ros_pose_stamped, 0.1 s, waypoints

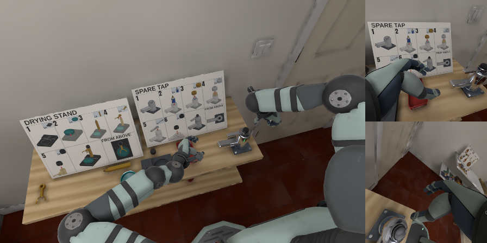R 481 -228 184, 11 8 -99, -27 -96 -11, 61, tips 12 3 104, 20 77 105, 5 76 105, -9 33 56. L 464 69 164, 9 -75 -65, -99 -13 0, 50, tips 12 -8 105, 20 -71 105, 5 -71 105, -8 -34 55. Base. Camera 109 218 909, 55 -13 -83, -28 -96 -3
right_pose: {position: {x: 0.4813, y: -0.2279, z: 0.1841}, orientation: {x: -0.988, y: 0.141, z: -0.050, w: 0.047}}
right_gripper: {position: 0.0608}
right_thumb: {thumb_x: 0.0125, thumb_y: 0.0030, thumb_z: 0.1044}
right_index: {index_x: 0.0200, index_y: 0.0766, index_z: 0.1052}
right_middle: {middle_x: 0.0050, middle_y: 0.0763, middle_z: 0.1052}
right_ring: {ring_x: -0.0088, ring_y: 0.0334, ring_z: 0.0557}
left_pose: {position: {x: 0.4637, y: 0.0689, z: 0.1641}, orientation: {x: 0.683, y: -0.599, z: 0.312, w: 0.277}}
left_gripper: {position: 0.0500}
left_thumb: {thumb_x: 0.0123, thumb_y: -0.0080, thumb_z: 0.1045}
left_index: {index_x: 0.0200, index_y: -0.0705, index_z: 0.1051}
left_middle: {middle_x: 0.0052, middle_y: -0.0708, middle_z: 0.1053}
left_ring: {ring_x: -0.0082, ring_y: -0.0340, ring_z: 0.0550}
base: {forward: 0.0000, left: 0.0000, turn_left: 0.000}

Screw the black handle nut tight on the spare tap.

right_pose: {position: {x: 0.4703, y: -0.3027, z: 0.1891}, orientation: {x: -0.990, y: 0.014, z: -0.104, w: 0.091}}
right_gripper: {position: 0.0695}
right_thumb: {thumb_x: 0.0125, thumb_y: -0.0022, thumb_z: 0.1045}
right_index: {index_x: 0.0200, index_y: 0.0807, index_z: 0.1052}
right_middle: {middle_x: 0.0049, middle_y: 0.0795, middle_z: 0.1051}
right_ring: {ring_x: -0.0088, ring_y: 0.0334, ring_z: 0.0549}
left_pose: {position: {x: 0.4639, y: 0.0696, z: 0.1638}, orientation: {x: 0.683, y: -0.600, z: 0.312, w: 0.276}}
left_gripper: {position: 0.0507}
left_thumb: {thumb_x: 0.0123, thumb_y: -0.0086, thumb_z: 0.1045}
left_index: {index_x: 0.0198, index_y: -0.0703, index_z: 0.1050}
left_middle: {middle_x: 0.0052, middle_y: -0.0712, middle_z: 0.1053}
left_ring: {ring_x: -0.0082, ring_y: -0.0340, ring_z: 0.0551}
base: {forward: -0.0002, left: -0.0002, turn_left: 0.000}
